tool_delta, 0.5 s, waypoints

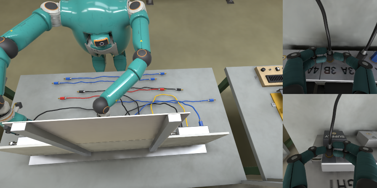R -482 745 159, 5 97 -22, 99 -1 15, 14, tips 0 -17 129, 12 14 130, -12 15 130. L -149 869 182, 0 95 -32, 100 0 2, 14, tips 0 16 129, 12 -15 130, -12 -15 130. Base. Camera 931, 3 90 44, 100 -3 0

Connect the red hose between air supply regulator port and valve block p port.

R501500499500500500509t500496501i500506501m500505501 L500500500500500500509t500504501i500494500m500495500 B500500500
